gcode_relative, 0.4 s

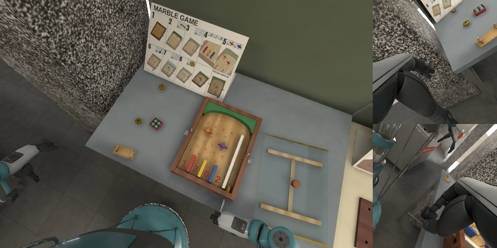R 139 -336 50, 13 23 -97, 49 83 26, 9, tips 15 30 124, 15 63 125, 7 45 62. L 371 241 127, 0 0 -100, -95 32 0, 96, tips 15 12 123, 21 -106 124, 4 -106 125. Base. Camera 183 -222 808, 39 -5 -92, -9 -100 1

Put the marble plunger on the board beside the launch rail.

T1 G91 G1 X0.0 Y-0.7 Z-6.6 A0.0 B0.0 C0.0 S0.0
